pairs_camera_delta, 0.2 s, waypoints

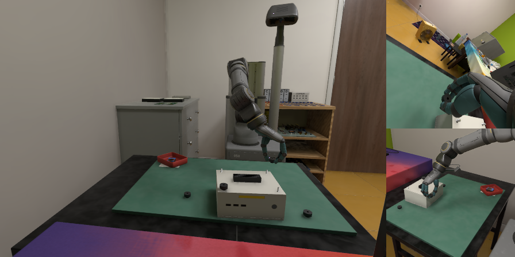R 257 99 671, 0 98 21, 85 11 -51, 14, tips 13 25 104, 20 53 105, 5 52 105. Base. Camera 1010, 0 -98 -21

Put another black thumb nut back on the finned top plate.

position x=-26 y=-8 z=-41 rotation rx=+0.0 ry=-2.0 rz=-0.4 grip=-14 thumb thumb_x=+1 thumb_y=+8 thumb_z=-3 index index_x=-1 index_y=-4 index_z=-1 middle middle_x=+0 middle_y=-5 middle_z=-2 | base forward=+0 left=+0 turn_left=+0.0
